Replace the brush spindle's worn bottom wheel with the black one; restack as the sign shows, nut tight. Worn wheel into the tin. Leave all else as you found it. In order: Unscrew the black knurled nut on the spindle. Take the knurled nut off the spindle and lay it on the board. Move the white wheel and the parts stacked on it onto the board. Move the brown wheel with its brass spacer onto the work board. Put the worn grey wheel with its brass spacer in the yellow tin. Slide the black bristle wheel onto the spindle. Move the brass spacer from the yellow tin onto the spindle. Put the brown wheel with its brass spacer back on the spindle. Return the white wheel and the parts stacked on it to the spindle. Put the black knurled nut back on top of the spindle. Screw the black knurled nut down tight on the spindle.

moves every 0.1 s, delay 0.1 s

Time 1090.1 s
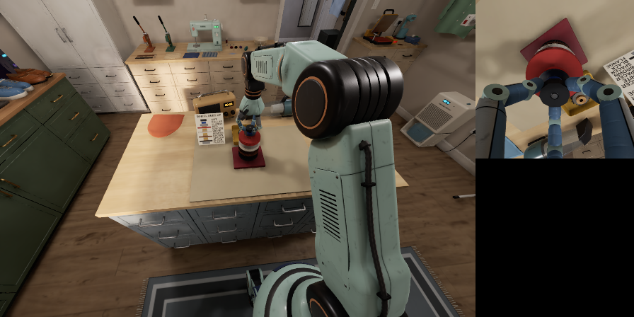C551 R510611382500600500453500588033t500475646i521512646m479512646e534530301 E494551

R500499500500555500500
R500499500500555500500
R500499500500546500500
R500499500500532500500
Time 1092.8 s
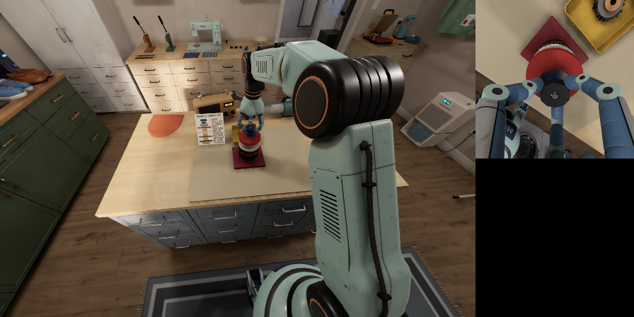C551 R510611382500600500593500536033t500475646i523508646m481516646e534530301 E494551

Rt500497500i502502500m497501500
Rt500495500i503503500m495501500
Rt500488500i508509500m488503500
Rt500491501i507509501m489502501
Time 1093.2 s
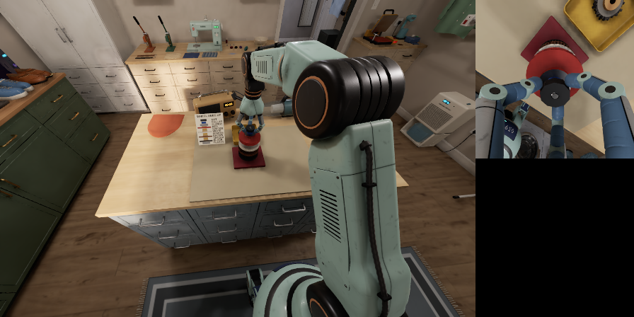C551 R510611382500600500594500535039t500472646i526509646m479517646e534530301 E494551

hold
Ri501503500
Rm499499500
R500498500
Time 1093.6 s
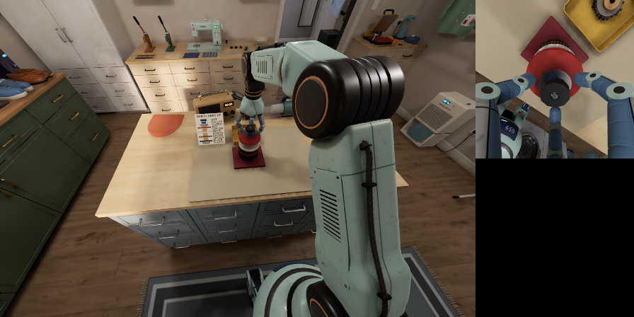C551 R510611382500600500594500534058t500463647i532518647m468519647e534530301 E494551

R500490500
R501480499
R505469494
R512463488
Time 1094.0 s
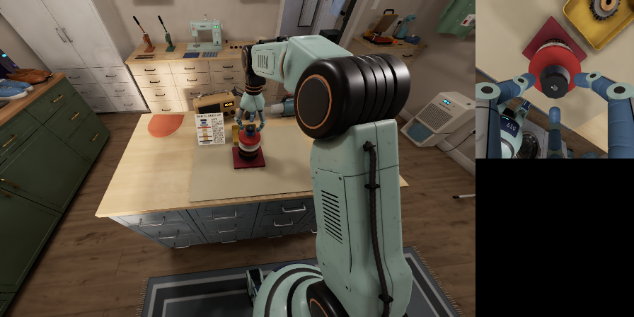C551 R511603381500600500594500534058t500463647i532518646m468518647e535528299 E494551

R521468479
R529477471499500500500
R533483467
R534485466
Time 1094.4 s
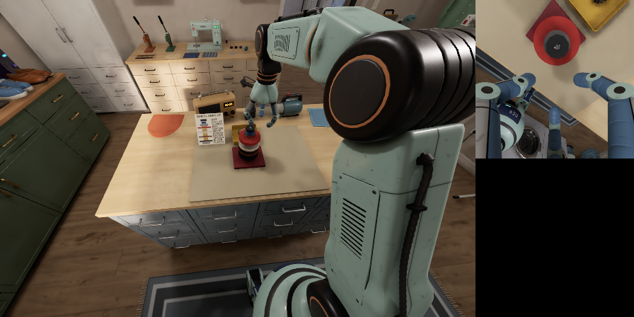C551 R522592370500600500594500534058t500463647i532518646m468518647e541518287 E494551

R533486466
R531487468
R524490475
R516493483
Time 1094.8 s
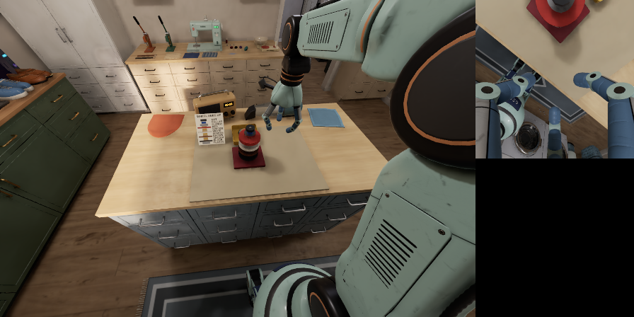C551 R535587357499600500594501534058t500463647i532518646m468518647e546511273 E494551

R508497492
hold
R500500500
hold
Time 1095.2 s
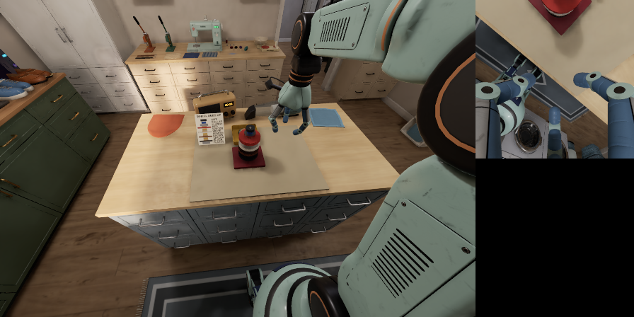C551 R537586355500600500594500534058t500463647i532518646m468518647e547510270 E494551

hold
hold
hold
hold
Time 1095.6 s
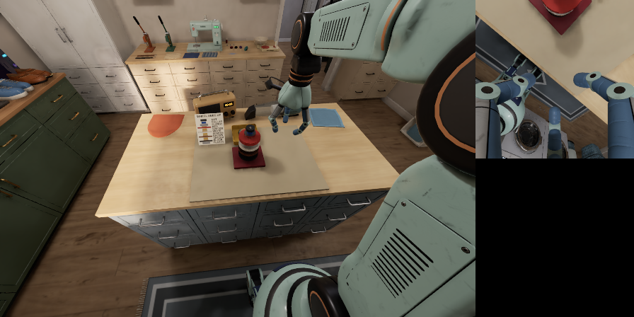C551 R537586355500600499594500534058t500463647i532518646m468518647e547510270 E494551

hold
hold
hold
hold
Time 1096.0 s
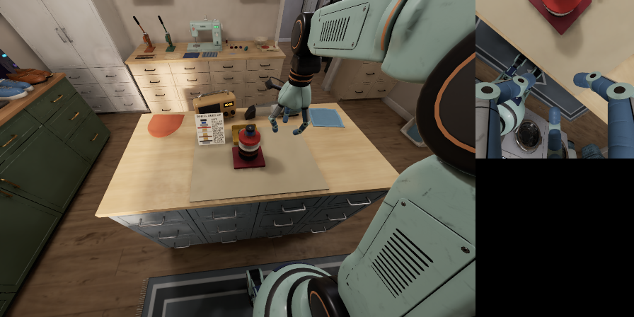C551 R537586355500600499594500534058t500463647i532518646m468518647e547510270 E494551

done
